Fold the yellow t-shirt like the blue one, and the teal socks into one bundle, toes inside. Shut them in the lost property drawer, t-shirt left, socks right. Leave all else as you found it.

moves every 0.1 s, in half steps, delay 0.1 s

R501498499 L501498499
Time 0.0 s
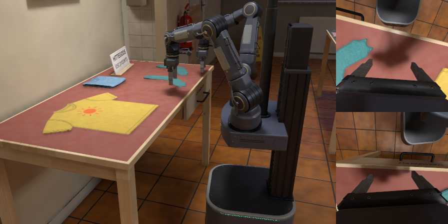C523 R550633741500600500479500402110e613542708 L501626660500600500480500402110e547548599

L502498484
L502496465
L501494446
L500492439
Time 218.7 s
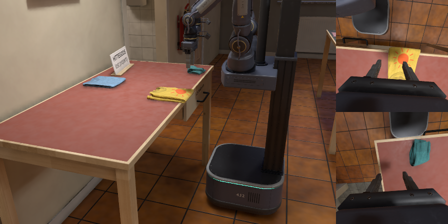C523 R542603789500600500467500406060e605499788 L523603649500600500466500406060e579493627

E687508
E689508
E689508
E685507
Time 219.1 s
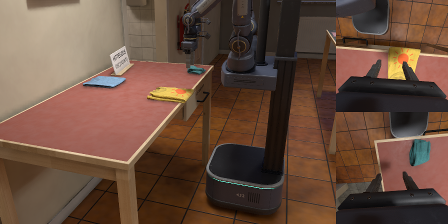C523 R542603789500600500467500406060e605499788 L523603649500600500466500406060e579493627

E677507
E666507
E652506
E634505
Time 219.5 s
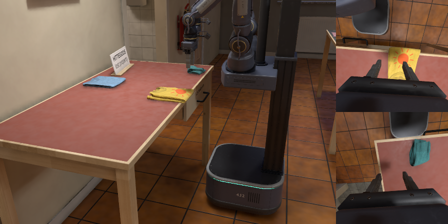C523 R542603789500600500467500406060e605499788 L523603649500600500466500406060e579493627

E614505
E593504
E570503
E545502
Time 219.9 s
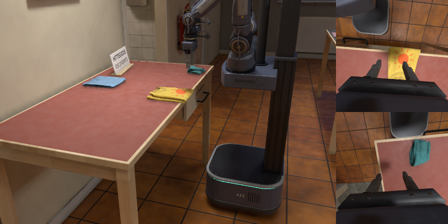C523 R542603789500600500467500406060e605499788 L523603649500600500466500406060e579493627

hold
hold
hold
hold
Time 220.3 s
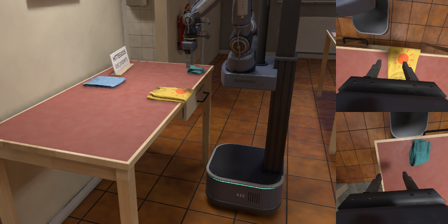C523 R542603789500600500467500406060e605499788 L523603649500600500466500406060e579493627

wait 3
E494499
E476497
E447494
E415490
E385486
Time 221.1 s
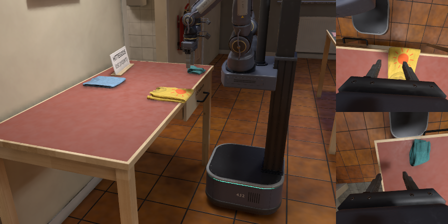C523 R542603789500600500467500406060e605499788 L523603649500600500466500406060e579493627

E361484
E345482
E337481
E339481
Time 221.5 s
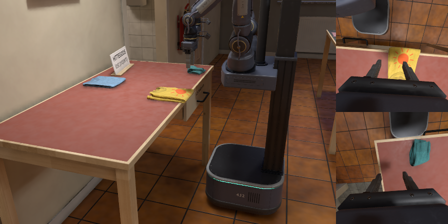C523 R542603789500600500467500406060e605499788 L523603649500600500466500406060e579493627

E352483
E372485
E399488
E432492
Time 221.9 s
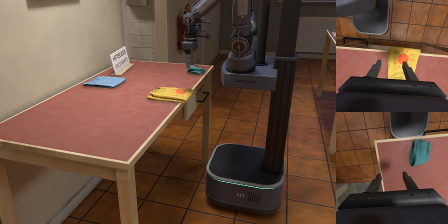C523 R542603789500600500467500406060e605499788 L523603649500600500466500406060e579493627

hold
hold
hold
hold
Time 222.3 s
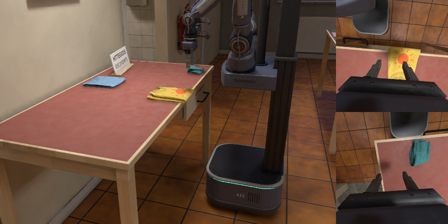C523 R542603789500600500467500406060e605499788 L523603649500600500466500406060e579493627

hold
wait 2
B498501500
B492503500
B483506500
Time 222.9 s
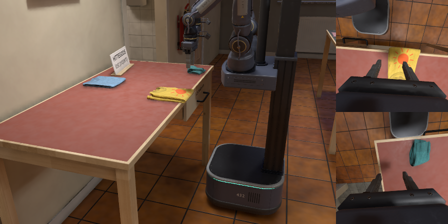C523 R543603788501600500467500406060e606499787 L525603648500600500466500406060e580493626

B473509500
L505498496500500500500 B464512500
R503498497 B457515500
B449517500
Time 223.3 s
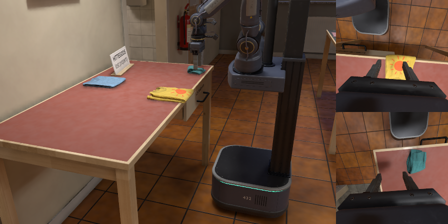C523 R556603777500600500467500406060e618498778 L538603638500600500466500406060e591493617

B444519500
B439521500
B436522500
L500500500 B433523499
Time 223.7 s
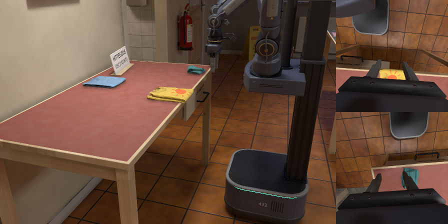C523 R575603762500600500467500406060e638499761 L557603623500600500466500406060e612493601

B432523499
B432523500
B434523500
B439521500
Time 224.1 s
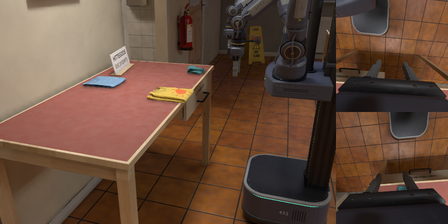C523 R599603744500600500466500406060e662499743 L581603604500600500466500406060e635493582

B441520500
B447518500
B454516500
B462513500
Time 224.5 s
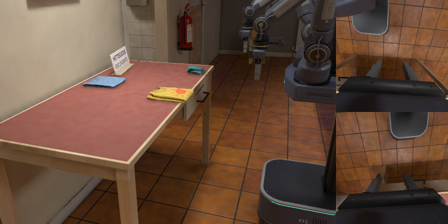C523 R618603729500600500466500406060e681499728 L599603589500600500466500406060e654493567

B471510500
B479507500
B488504500
hold
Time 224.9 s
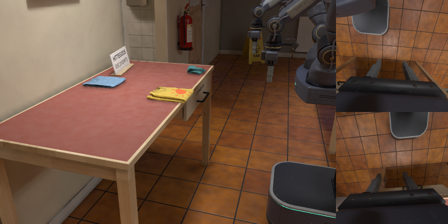C523 R625603722500600500466500406060e688499721 L607603583500600500466500406060e662493561

hold
hold
hold
hold
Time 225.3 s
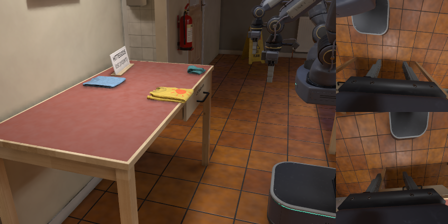C523 R625603723500600500466500406060e688499721 L607603583500600500466500406060e662493561

hold
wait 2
R502506499e500508500 L502506499e500508500
R502520499e500522500 L502520499e500522500
R502536499e498536501 L502536499e498536501
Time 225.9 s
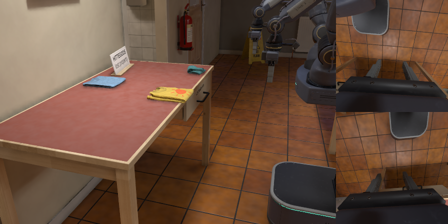C523 R625604723500600500466500406060e688501721 L607604583500600500466500406060e662495561

R502548499e496544501 L502548499e492542503
R502552499e494546502 L502552499e492544503
R502548499e496546501 L502548499e494544502
R502542499e498542501 L502544499e498542501
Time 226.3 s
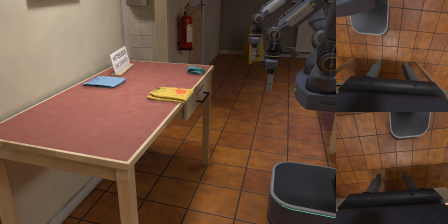C523 R625615723500600500466500406060e688510722 L607614583500600500466500406060e660503562

R502540499e500542500 L502540499e500542500
R502542499e500542500 L502540499e500542500
R502538499e502540499 L503536501e502542499
R502534499e504540499 L503536501e504542499
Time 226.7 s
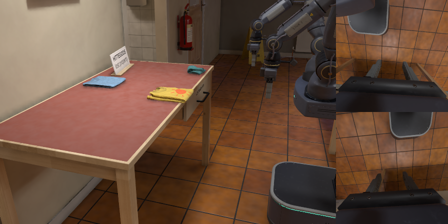C523 R625624723500600500466500406060e687519722 L607623583500600500466500406060e660512562

R502524499e508538497 L502526499e511540496
R502512499 Le508524497
hold
hold
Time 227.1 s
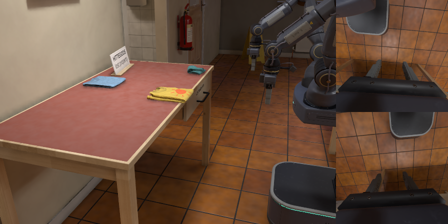C523 R625628722500600500466500406060e689524721 L607627583500600500466500406060e662518561

L502502499
hold
hold
R499500496503494503500
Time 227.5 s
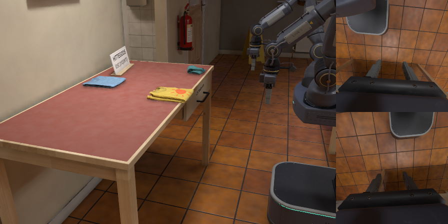C523 R625628723500600500466500406060e689524722 L607628583500600500466500406060e662517561

R495502491506488506497
R492502488508484506500
R489502487509482507500
R486504486510480509500
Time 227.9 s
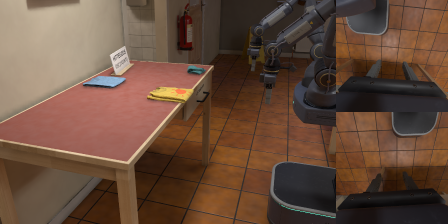C523 R624628721497600504475503403060e688523720 L607628583500600500466500406060e662517561

R485506486510478509500
R480506486510478509497
R480508486510476509495
R478508485512476510500
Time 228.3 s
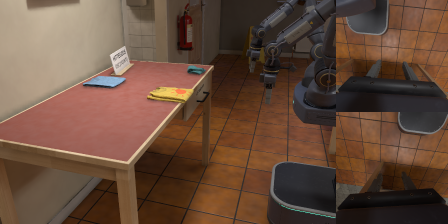C523 R619630718488599511492510401052e686523719 L607628583500600500466500406060e662517561

R474510486513474512500
R472512487513474512500
R470512487513474512496
R465514485513472512500
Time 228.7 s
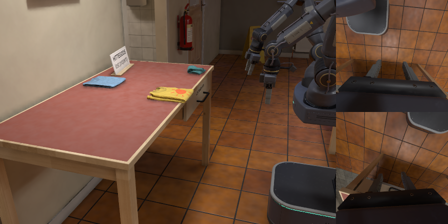C523 R614632715478596516508518402048e682523718 L607628583500600500466500406060e662517561

R463516486513472512500
R461516486515470512500
R461516486515472512496
R459518487515472512500
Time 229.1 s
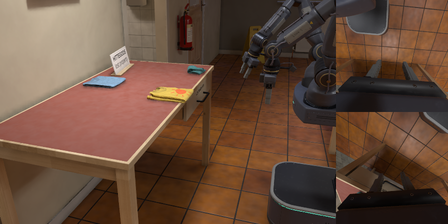C523 R605636712467592520526529408044e675525716 L607628583500600500466500406060e662517561

R457518488514470514500
R457518488514470514500
R460518489513472512496
R455518488515470512500
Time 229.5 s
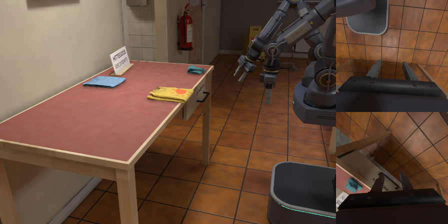C523 R596640709454587521541541419040e667528712 L607628583500600500466500406060e662517561

R455518488515472512500
R456520490519474510500
R455522493522476509500
R451522494522478509500
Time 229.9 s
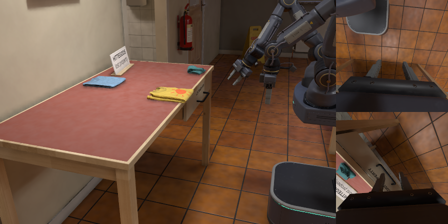C523 R585645707443579522554556436040e658533712 L607628583500600500466500406060e662517561

R449524495522480507497
R450524497522480507500
R448526497522480507500
R451526499519482506500
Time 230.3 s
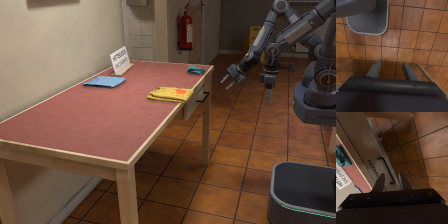C523 R576650706437574524558566452037e648542711 L607628583500600500466500406060e662517561

R451524499519484506500
R453522500517484507500
R457522498515484505500
R461520499514486503500
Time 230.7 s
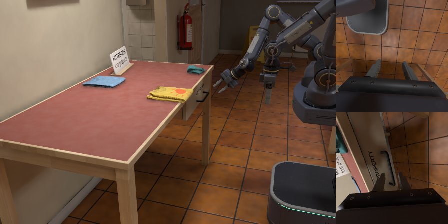C523 R565656706431568526560573469037e641550710 L607628583500600500466500406060e662517561

R466518499512488504500
R478510499508494504500
hold
hold
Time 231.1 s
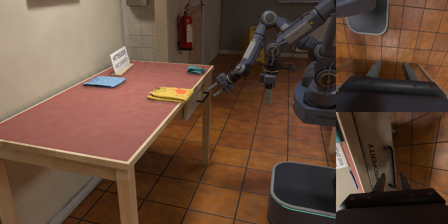C523 R559659706428564526560577478037e637554709 L607628583500600500466500406060e662517561

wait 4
R503498501
hold
hold
hold
R497504503
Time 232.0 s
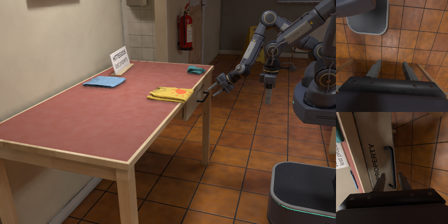C523 R559659706428564526560577478037e637554709 L607628583500600500466500406060e662517561

R493512505
R491516505
R489518504500500500497
R485518505
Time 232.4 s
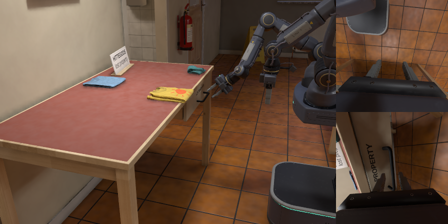C523 R557662707428564526560577478037e636557710 L607628583500600500466500406060e662517561

R483518506500498500495
R484516508
R484514508
R487512505
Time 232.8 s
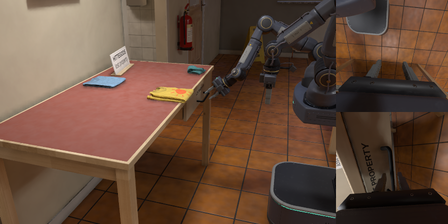C523 R553666708428565525561576479032e634562710 L607628583500600500466500406060e662517561

R489508504
R493504505
R499502503
R503498501500500500497
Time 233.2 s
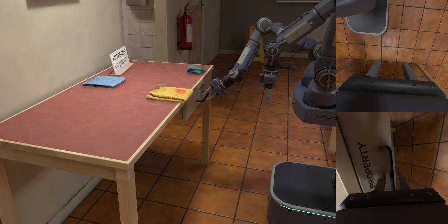C523 R551668709428564525561576478032e633564710 L607628583500600500466500406060e662517561

R502498499
hold
R502498499501500502470
hold
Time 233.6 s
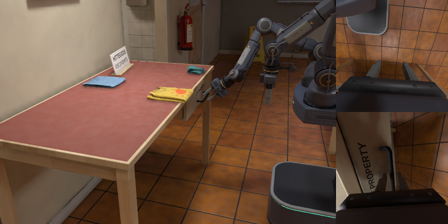C523 R551667709428564525561577479015e633564710 L607628583500600500466500406060e662517561

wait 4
R506500500
R510500499
R516500496
R521500493e502492493
